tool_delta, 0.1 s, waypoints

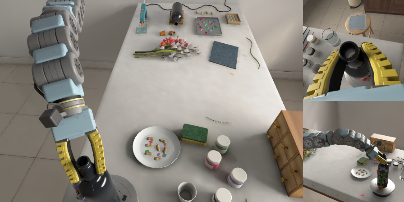R -138 412 176, 27 65 -71, -93 0 -36, 29. Base. Camera 679, -1 73 68, 100 2 0

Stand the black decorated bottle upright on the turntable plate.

R500500500502500500520 B500500500
